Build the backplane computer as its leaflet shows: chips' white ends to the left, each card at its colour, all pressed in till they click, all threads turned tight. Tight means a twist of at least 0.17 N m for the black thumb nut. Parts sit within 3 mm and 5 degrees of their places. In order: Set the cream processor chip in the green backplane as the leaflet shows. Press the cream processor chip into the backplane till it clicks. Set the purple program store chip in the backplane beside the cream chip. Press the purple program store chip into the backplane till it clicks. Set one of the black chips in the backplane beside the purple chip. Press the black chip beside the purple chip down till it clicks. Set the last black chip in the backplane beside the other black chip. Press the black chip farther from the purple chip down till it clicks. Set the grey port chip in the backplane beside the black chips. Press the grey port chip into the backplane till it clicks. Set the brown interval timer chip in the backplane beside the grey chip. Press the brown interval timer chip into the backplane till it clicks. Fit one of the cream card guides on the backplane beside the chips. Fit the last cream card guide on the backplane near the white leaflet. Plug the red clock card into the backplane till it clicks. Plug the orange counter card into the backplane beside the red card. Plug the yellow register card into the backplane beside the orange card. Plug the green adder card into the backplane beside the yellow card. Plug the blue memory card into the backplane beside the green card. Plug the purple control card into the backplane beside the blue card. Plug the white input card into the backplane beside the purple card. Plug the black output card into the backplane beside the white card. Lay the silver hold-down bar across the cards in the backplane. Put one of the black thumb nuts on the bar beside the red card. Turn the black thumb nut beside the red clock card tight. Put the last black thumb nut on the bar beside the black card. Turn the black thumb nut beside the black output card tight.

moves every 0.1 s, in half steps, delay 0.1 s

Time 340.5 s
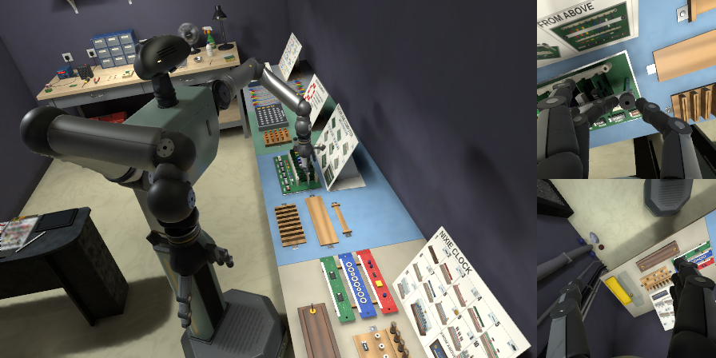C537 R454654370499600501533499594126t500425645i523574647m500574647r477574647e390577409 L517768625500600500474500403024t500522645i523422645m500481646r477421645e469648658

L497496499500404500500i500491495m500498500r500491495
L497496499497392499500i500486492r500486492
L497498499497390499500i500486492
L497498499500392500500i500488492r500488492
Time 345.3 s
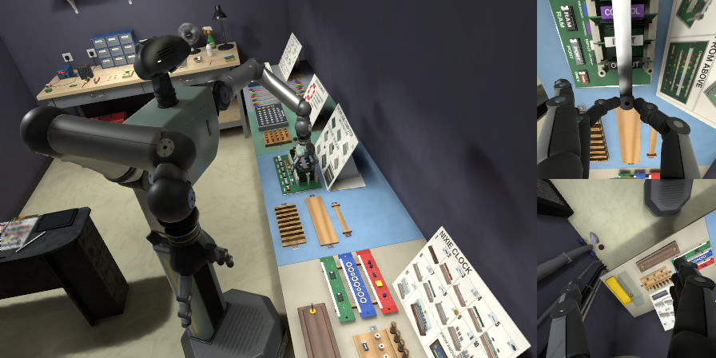C537 R454654370499600501533499594126t500425645i523574647m500574647r477574647e390577409 L517768625500600500600500491017t500519644i523416643m500484645r477421645e469649658

L498500501502610499500
L498500501502612499500
L498498501500608500500
L498498501500610500500
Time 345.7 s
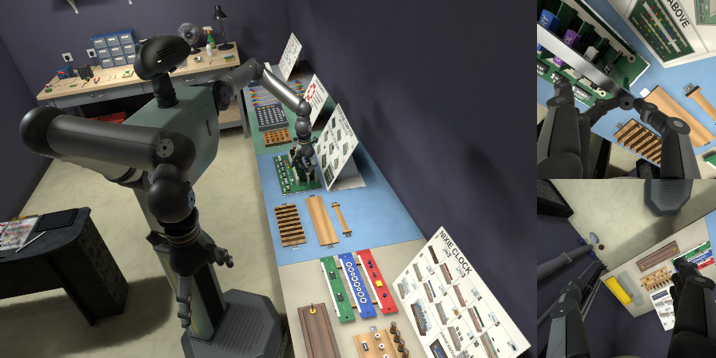C537 R454654370499600501533499594126t500425645i523574647m500574647r477574647e390577409 L517768625500600500562500421017t500519644i523416643m500484645r477421645e469649658

L498500501502610499500
L498500501501610497500
L498498501500590500500t500489496i500497498m500516494
L498498501500548500500t500499500i500499500m500502500
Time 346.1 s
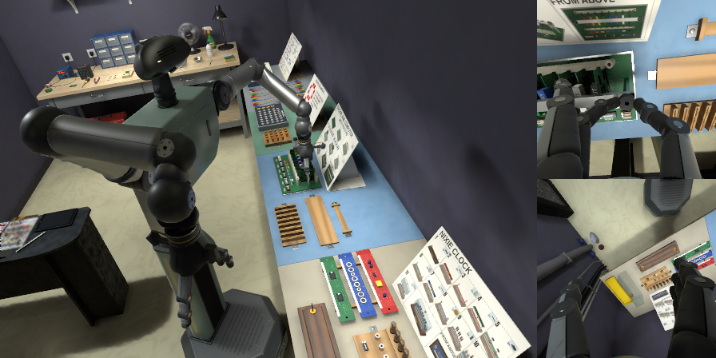C537 R454654370499600501533499594126t500425645i523574647m500574647r477574647e390577409 L517768625500600500487500401017t500519644i523416643m500484645r477421645e469649658

L498498501t500501500m500499500
hold
L498498501500500500500t500500499m500500499
Lt500501500i500501501m500499500
Lt500502500i500497498m500497500r500496498
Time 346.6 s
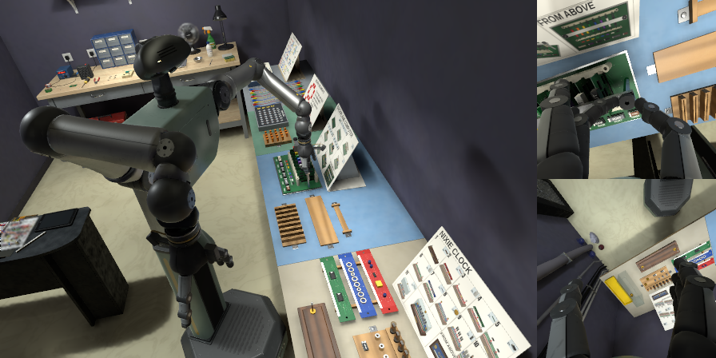C537 R454654370499600501533499594126t500425645i523574647m500574647r477574647e390577409 L517768625500600500474500403022t500521644i523415643m500482646r477421645e469649658

L498498501500480500500t500502500
L496496502500438500500t500502500r500496498
L496496500499404498500t500501500
L497496499499394498500i500490494m500499500r500491495
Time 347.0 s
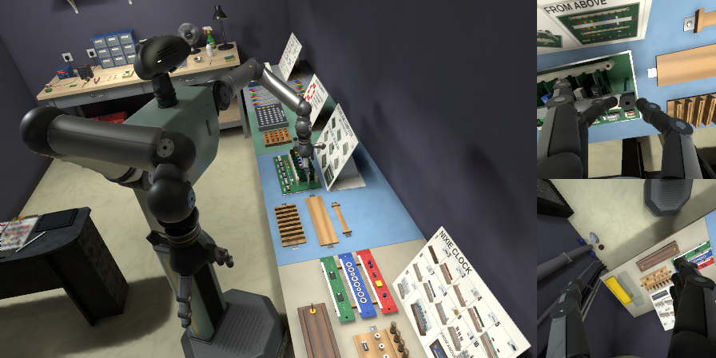C537 R454654370499600501533499594126t500425645i523574647m500574647r477574647e390577409 L517768625500600500495500400026t500523644i523416643m500479646r477418643e469649658

L497498499498394501500r500491494
L497498499498392501500i500491494r500491494
L497498499498394501500i500492494m500499501r500491493
L497498499500394500500t500501501i500492494r500491493
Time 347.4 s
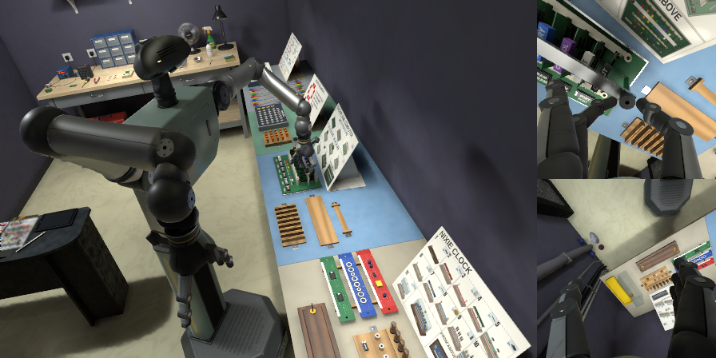C537 R454654370499600501533499594126t500425645i523574647m500574647r477574647e390577409 L517767625500600500568500427027t500523644i523409639m500479646r477409638e469648658

L496500500500392500500i500492494m500499501r500492494
L496500497497392499500i500493494r500494495
L497498499497392499500r500496497
L498498501500394500500i500497497
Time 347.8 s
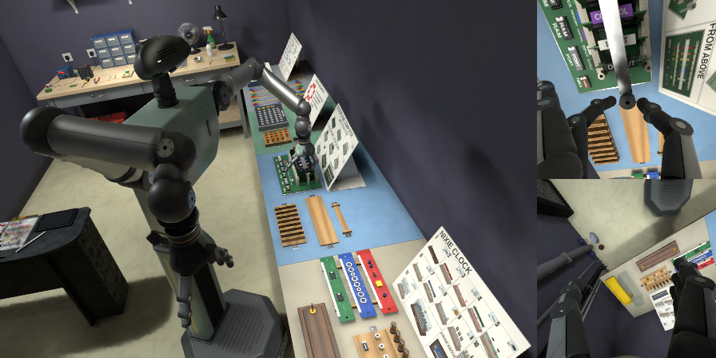C537 R454654370499600501533499594126t500425645i523574647m500574647r477574647e390577409 L516768625500600500600500499029t500524645i523401632m500477647r477400631e469648658

L499498498500392500500i500498498
L499498498498390501500
L499498498498392501500
L498498501498394501500
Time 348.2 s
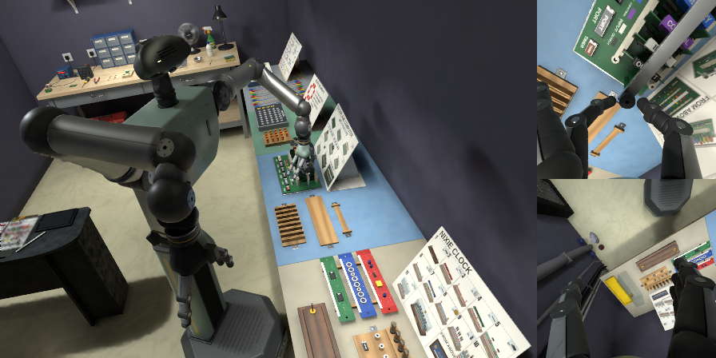C537 R454654370499600501533499594126t500425645i523574647m500574647r477574647e390577409 L517768624500600500570500571030t500525645i523398629m500477647r477398629e469648658

L497500499498392501500
L498498501500392500500
L498498501500392500500
L500498500499392498500
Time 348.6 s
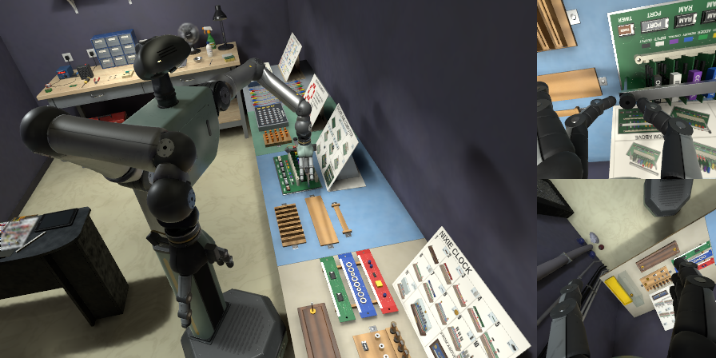C537 R454654370499600501533499594126t500425645i523574647m500574647r477574647e390577409 L517768624500600500498500600030t500525645i523398629m500477647r477398629e469649658

L499498498497392499500
L497498499498394501500
L498498501498390501500
L498500501500392500500
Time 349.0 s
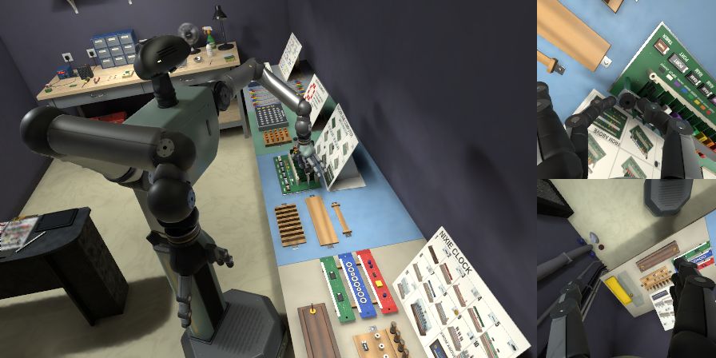C537 R454654370499600501533499594126t500425645i523574647m500574647r477574647e390577409 L517767624500600500426500568030t500525645i523398629m500477647r477398629e469649658

L498498501500392500500t500496500m500504500
L498498501497394499500t500494500m500506500
L496498502497414499500
L496500500500454500500t500497500m500506500
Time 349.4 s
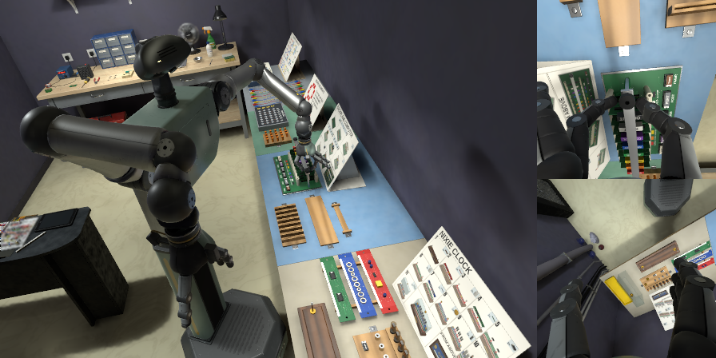C537 R454654370499600501533499594126t500425645i523574647m500574647r477574647e390577409 L517768625500600500400500494025t500522645i523398629m500480647r477398629e469649658

L497502499500486500500t500496499m500505498
Lt500489496i500504503m500518493r500503502
L498502501500520500500t500481492i500506505m500528486r500506505
L497502499502564499500t500478490i500506505m500531484r500506505
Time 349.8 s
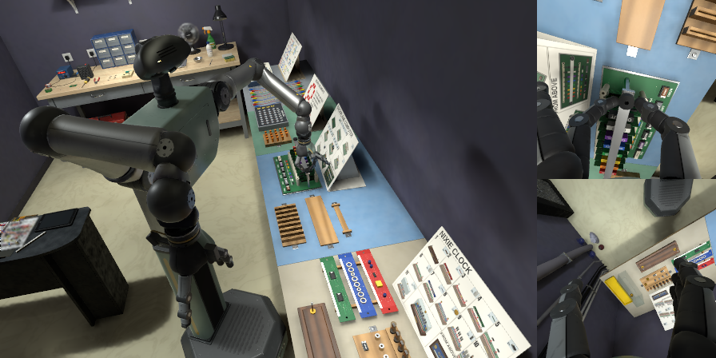C537 R454654370499600501533499594126t500425645i523574647m500574647r477574647e390577409 L517768625500600499404500473021t500520645i523398630m500482647r477398630e469649658

L497500499502596499500i500506505m500531484r500506505
L498500501502604499500i500506505m500530485r500506505
L500500500500608500500i500507505r500507505
L500498500500608500500i500507504r500507505
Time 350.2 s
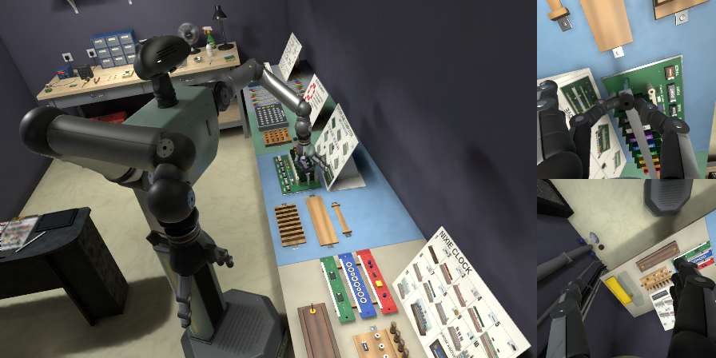C537 R454654370499600501533499594126t500425645i523574647m500574647r477574647e390577409 L517768624500600500406500533017t500519644i523405636m500484646r477405636e469649658

L497498499502608499500i500507504
L497500499502608499500i500507504r500505503
L497500499502610499500i500507504r500503502
L497498499502608499500i500507504
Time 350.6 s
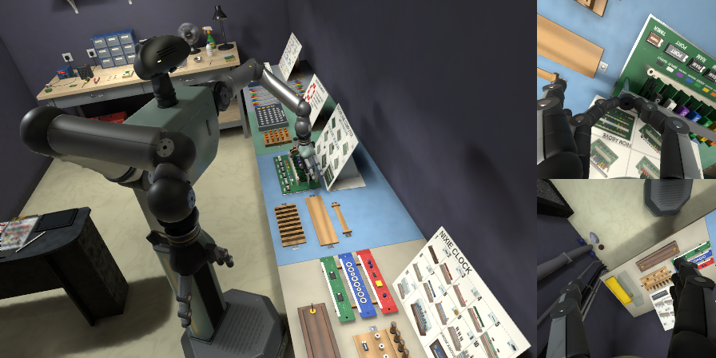C537 R454654370499600501533499594126t500425645i523574647m500574647r477574647e390577409 L517768624500600500458500591017t500519644i523414641m500484646r477412641e469649658

L497498499502608499500i500506503r500502501
L497500499500610500500r500501500
L497498499500608500500
L497498499502610499500i500502500r500502501
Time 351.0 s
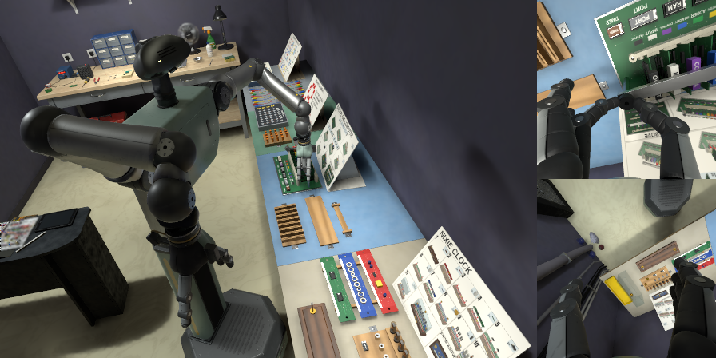C537 R454654370499600501533499594126t500425645i523574647m500574647r477574647e390577409 L516768625500600499537500593017t500519644i523421645m500484646r477415642e469649658

L497500499502606499500r500504502
L497498499502608499500
L497498499502608499500
L497498499502608499500
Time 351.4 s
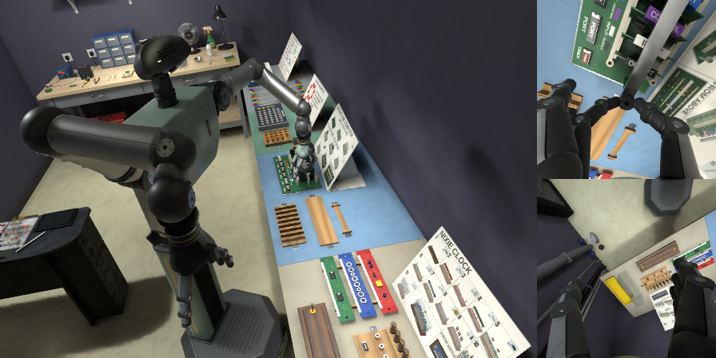C537 R454654370499600501533499594126t500425645i523574647m500574647r477574647e390577409 L517768625500600499593500538017t500519644i523423645m500484646r477418644e469649658

L497498499502610499500r500502501
L496498502502610499500
L496498502502608499500
L498498501502606499500
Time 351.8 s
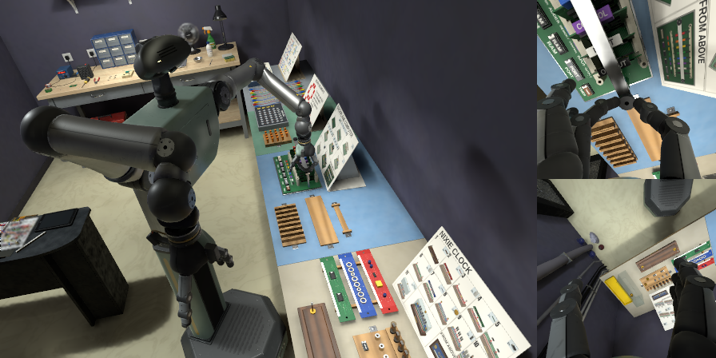C537 R454654370499600501533499594126t500425645i523574647m500574647r477574647e390577409 L517768625500600500591500459017t500519644i523423645m500484646r477420644e469649658

L498498501502608499500
L498498501502606499500
L498498501500608500500
L498498501500610500500
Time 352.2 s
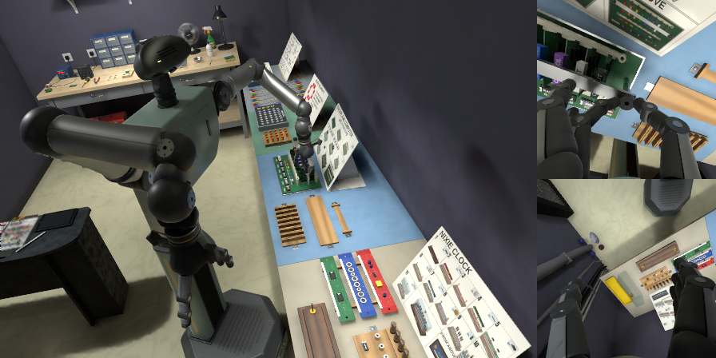C537 R454654370499600501533499594126t500425645i523574647m500574647r477574647e390577409 L517768625500600500535500406017t500519644i523423645m500484646r477420645e469649658

L498498501500590500500t500488496m500517493
L496496502502548499500t500499500m500502500
Lt500501500m500499500
hold
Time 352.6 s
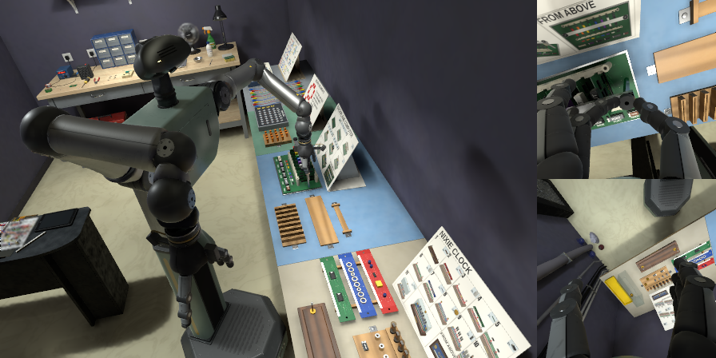C537 R454654370499600501533499594126t500425645i523574647m500574647r477574647e390577409 L517768625500600500474500403019t500520645i523423645m500483646r477420645e469649658

L498498501t500500499m500500499
Lt500500499m500499499
Lt500503500i500497499m500496500r500497499
L498498501497488499500t500503499
L497498499497448499500r500498499
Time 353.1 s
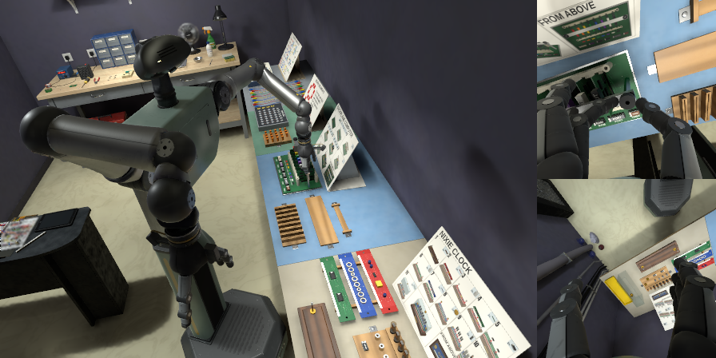C537 R454654370499600501533499594126t500425645i523574647m500574647r477574647e390577409 L517768625500600500475500403025t500523645i523422644m500480646r477419644e469649658

L496498500500412500500t500501500i500491496r500493496
L497498499500398500500i500487493r500491494
L497500499498396501500i500486492r500489493
L497500499498394501500i500487491m500499500r500490493
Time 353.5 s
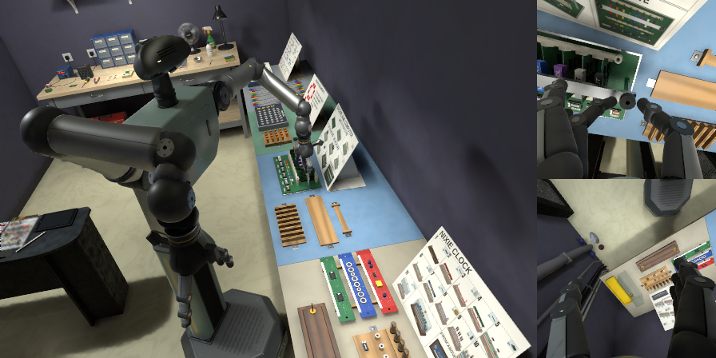C537 R454654370499600501533499594126t500425645i523574647m500574647r477574647e390577409 L517768625500600500538500407028t500524644i523412640m500478646r477411640e469648658

L497498499500394500500i500489492r500490492
L497498499500396500500i500492494r500492493
L497498499497396499500r500494495
L497498499497394499500i500498498
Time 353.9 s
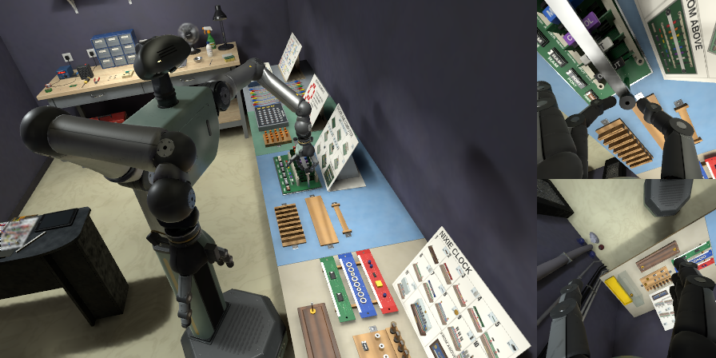C537 R454654370499600501533499594126t500425645i523574647m500574647r477574647e390577409 L516768625500600500592500460029t500524645i523399630m500478646r477401632e469649658

L497498499500394500500r500498498
L499498498500396500500i500498498
L499498498498394501500i500497497
L497498499498396501500
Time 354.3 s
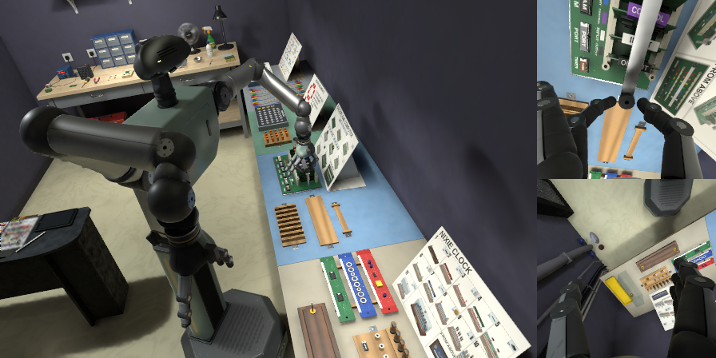C537 R454654370499600501533499594126t500425645i523574647m500574647r477574647e390577409 L517768625500600500592500538029t500524645i523400631m500478646r477398630e469649658

L497500499498398501500
L497500499500394500500
L498498501500396500500
L500496500497396499500
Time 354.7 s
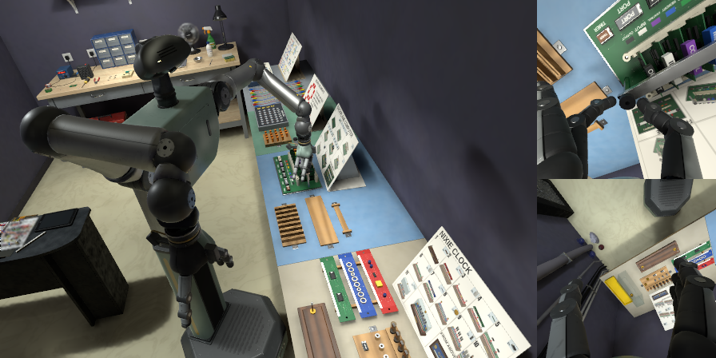C537 R454654370499600501533499594126t500425645i523574647m500574647r477574647e390577409 L516768624500600500539500592029t500524645i523399631m500478646r477398629e469649658

L500498500497394499500
L497498499498394501500
L497498499500396500500
L498498501500394500500
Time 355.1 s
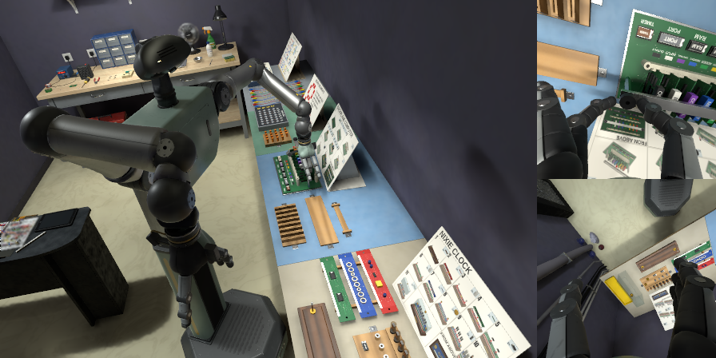C537 R454654370499600501533499594126t500425645i523574647m500574647r477574647e390577409 L517768624500600499463501593029t500524645i523399631m500478646r477398629e469649658

L498500501498394501500
L498500501498396501500
L498498501498396501500
L498498501499396498500
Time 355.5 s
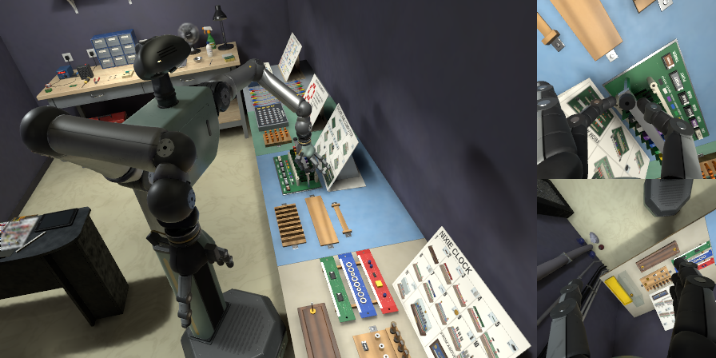C537 R454654370499600501533499594126t500425645i523574647m500574647r477574647e390577409 L517768624500600500408500539029t500524645i523399631m500478646r477398629e469650658

L498498501499396498500
L498498501498396501500
L496498502498408501500
L496498500500448500500
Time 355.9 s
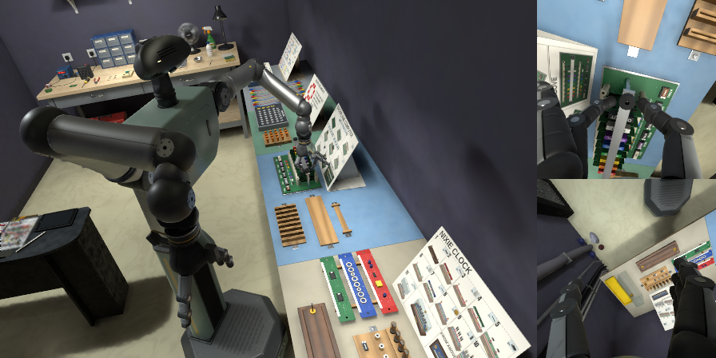C537 R454654370499600501533499594126t500425645i523574647m500574647r477574647e390577409 L517768625500600499407500464029t500524645i523399631m500478646r477398629e469649658

L498498501
hold
hold
L497500499i500498498
Lt500497500m500503500
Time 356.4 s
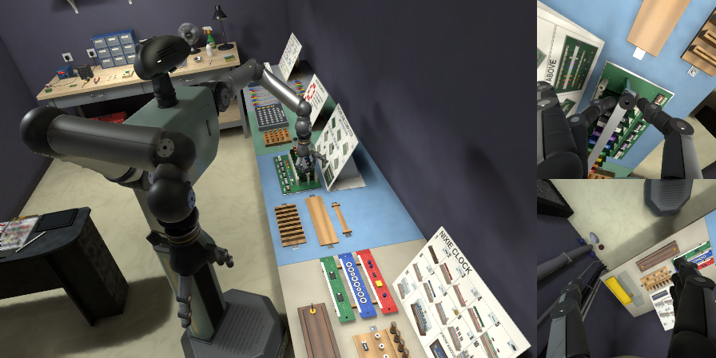C537 R454654370499600501533499594126t500425645i523574647m500574647r477574647e390577409 L517768625500600500413500451029t500524645i523400631m500478646r477398629e469649658

L498500501t500493500m500507500
hold
Lt500495499i500498498m500507498r500501501
L498498501500506500500t500489496i500501501m500516493r500503503
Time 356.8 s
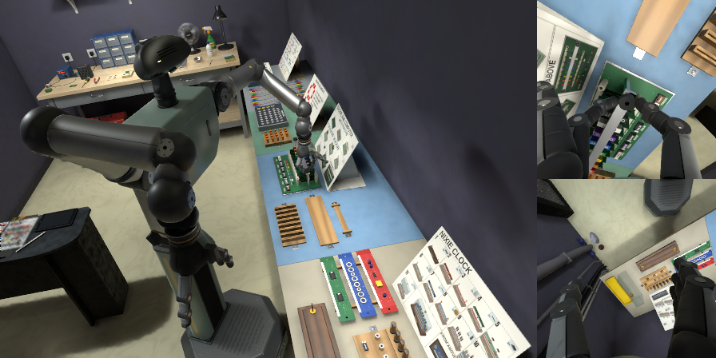C537 R454654370499600501533499594126t500425645i523574647m500574647r477574647e390577409 L517768625500600500413500451021t500521645i523400632m500482646r477398629e469650658

L498498501500542500500t500482492i500504503m500527487r500505504
L498498501500580500500t500481491i500506505m500527486r500506505
L497498499502596499500t500480491i500507505m500528486r500506505
L497498499502600499500i500507505r500506505
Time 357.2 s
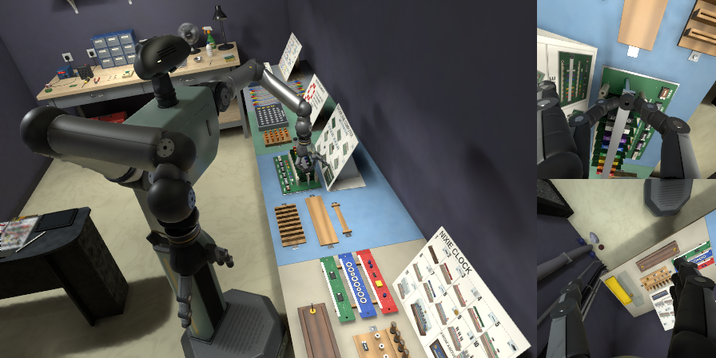C537 R454654370499600501533499594126t500425645i523574647m500574647r477574647e390577409 L517768625500600499402500479017t500519644i523404635m500484645r477402633e469650658

L499498498502602499500r500507505
L500496500500600500500i500506504r500507504
L500496500500600500500r500507504
L497498499502600499500r500507504
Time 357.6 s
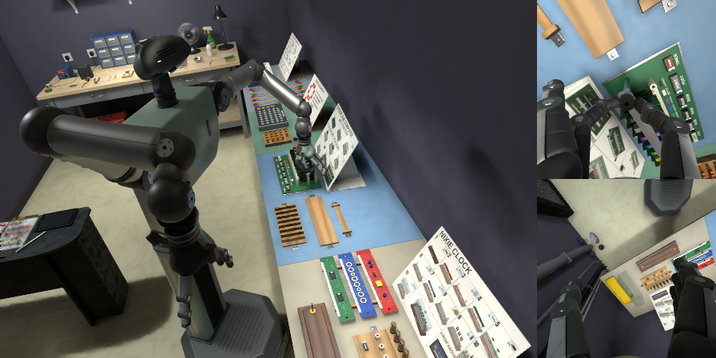C537 R454654370499600501533499594126t500425645i523574647m500574647r477574647e390577409 L517768624500600500414500551017t500519644i523411640m500484645r477410638e469650658

L497496499502598499500r500507504
L497496499500602500500r500507504
L497498499500602500500r500507503
L497496499502600499500
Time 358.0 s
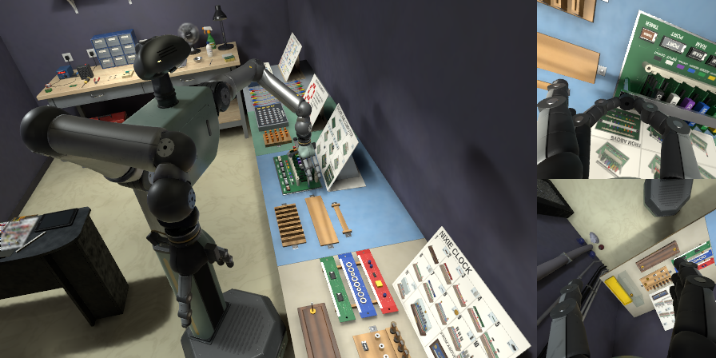C537 R454654370499600501533499594126t500425645i523574647m500574647r477574647e390577409 L517769624500600500472500596017t500519644i523414642m500484645r477418643e469650658

L497496499502600499500
L497498499502600499500
L497496499502600499500
L497496499500600500500
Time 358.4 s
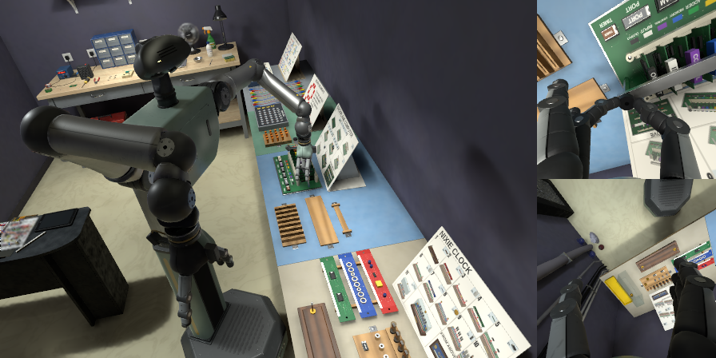C537 R454654370499600501533499594126t500425645i523574647m500574647r477574647e390577409 L517769625500600500545500589017t500519644i523414642m500484645r477422645e469650658

L497498499500600500500
L497496499502600499500
L497496499502602499500
L497496499502594499500
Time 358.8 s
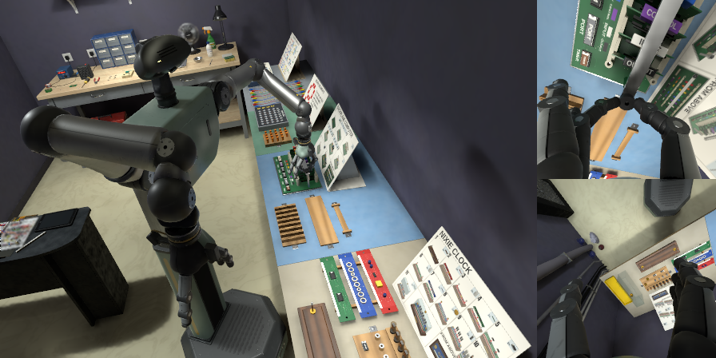C537 R454654370499600501533499594126t500425645i523574647m500574647r477574647e390577409 L516769625500600500594500534017t500519644i523414642m500484645r477422645e469649658

L497496499502558499500
L497496499500522500500
hold
L497496499499500498500
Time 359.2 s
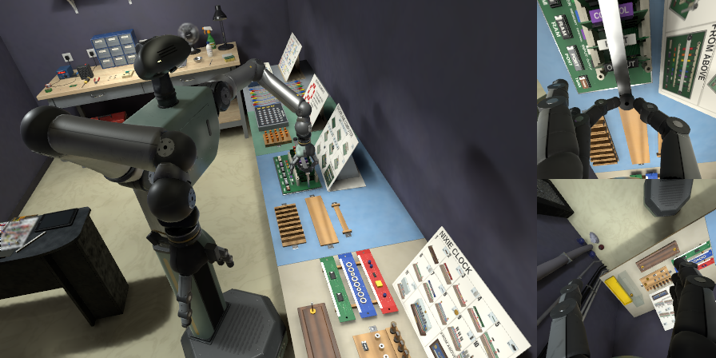C537 R454654370499600501533499594126t500425645i523574647m500574647r477574647e390577409 L517769625500600500599500490017t500519644i523414642m500484645r477422645e469650658

hold
hold
hold
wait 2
L497494499
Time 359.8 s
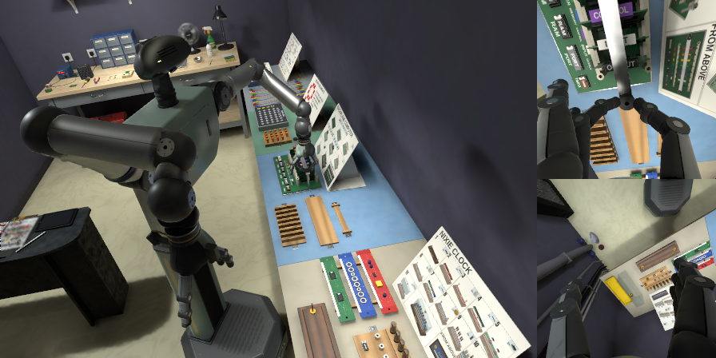C537 R454654370499600501533499594126t500425645i523574647m500574647r477574647e390577409 L517769625500600499599500490017t500519644i523414642m500484645r477422645e469649658

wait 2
L496496500500526500500t500477490m500532483
L496496500502552499500t500474487m500537479
L497496499502562499500t500473487m500537478
L497496499500562500500t500473486
